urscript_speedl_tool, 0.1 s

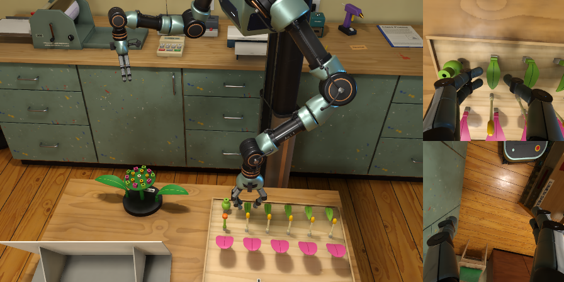R -375 868 1588, 0 100 0, 28 0 -96, 126, tips 0 -75 146, 12 74 147, -12 74 147. L 130 1052 971, 0 100 0, 100 0 -9, 35, tips 0 26 145, 12 -26 146, -12 -26 146. Base. Camera 1111, 0 62 78, 100 0 0

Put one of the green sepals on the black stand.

speedl(in_tool([0.000, 0.000, 0.000, 0.00, 0.00, 0.00]), a=5) # right
rq_move(0) # right
set_thumb([0.000, 0.000, 0.000]) # right
set_index([0.000, 0.000, 0.000]) # right
set_middle([0.000, 0.000, 0.000]) # right
speedl(in_tool([0.000, 0.000, 0.000, 0.00, 0.00, 0.00]), a=5) # left
rq_move(235) # left
set_thumb([0.000, -0.106, -0.043]) # left
set_index([0.000, 0.082, -0.033]) # left
set_middle([0.000, 0.082, -0.033]) # left
set_base([0.000, 0.000, 0.00])
